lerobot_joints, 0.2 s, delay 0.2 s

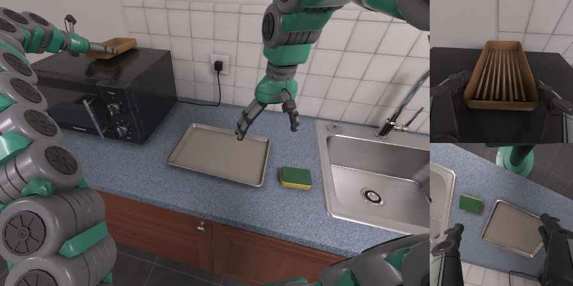R joints -3 -2 2 23 -4 31 -87, 414 -214 251, 0 0 -100, 0 100 0, 126, tips 0 -75 146, 12 74 147, -12 74 147. L joints -12 16 18 6 24 21 35, 924 293 308, 80 -38 -47, -43 -90 0, 104, tips 0 62 146, 12 -59 147, -12 -60 147. Camera 32 -13 587, 72 -12 -68, -16 -99 0
{"right_j1.pos": -2.8, "right_j2.pos": -1.6, "right_j3.pos": 2.0, "right_j4.pos": 22.9, "right_j5.pos": -3.9, "right_j6.pos": 31.0, "right_j7.pos": -87.1, "right_grip.pos": 100, "right_thumb_x.pos": 0.0, "right_thumb_y.pos": -74.9, "right_thumb_z.pos": 145.6, "right_index_x.pos": 11.5, "right_index_y.pos": 73.6, "right_index_z.pos": 146.7, "right_middle_x.pos": -11.5, "right_middle_y.pos": 73.6, "right_middle_z.pos": 146.7, "left_j1.pos": -12.0, "left_j2.pos": 15.7, "left_j3.pos": 18.3, "left_j4.pos": 5.7, "left_j5.pos": 23.6, "left_j6.pos": 20.5, "left_j7.pos": 34.6, "left_grip.pos": 82, "left_thumb_x.pos": 0.0, "left_thumb_y.pos": 61.8, "left_thumb_z.pos": 145.8, "left_index_x.pos": 11.5, "left_index_y.pos": -58.7, "left_index_z.pos": 147.0, "left_middle_x.pos": -11.5, "left_middle_y.pos": -59.6, "left_middle_z.pos": 146.9}

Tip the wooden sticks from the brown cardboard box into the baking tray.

{"right_j1.pos": -2.8, "right_j2.pos": -1.6, "right_j3.pos": 2.0, "right_j4.pos": 22.9, "right_j5.pos": -3.9, "right_j6.pos": 31.0, "right_j7.pos": -87.1, "right_grip.pos": 100, "right_thumb_x.pos": 0.0, "right_thumb_y.pos": -74.9, "right_thumb_z.pos": 145.6, "right_index_x.pos": 11.5, "right_index_y.pos": 73.6, "right_index_z.pos": 146.8, "right_middle_x.pos": -11.5, "right_middle_y.pos": 73.6, "right_middle_z.pos": 146.8, "left_j1.pos": -11.2, "left_j2.pos": 15.4, "left_j3.pos": 17.8, "left_j4.pos": 5.2, "left_j5.pos": 22.7, "left_j6.pos": 21.5, "left_j7.pos": 36.5, "left_grip.pos": 70, "left_thumb_x.pos": 0.0, "left_thumb_y.pos": 52.9, "left_thumb_z.pos": 146.8, "left_index_x.pos": 11.5, "left_index_y.pos": -51.7, "left_index_z.pos": 147.9, "left_middle_x.pos": -11.5, "left_middle_y.pos": -50.6, "left_middle_z.pos": 147.9}
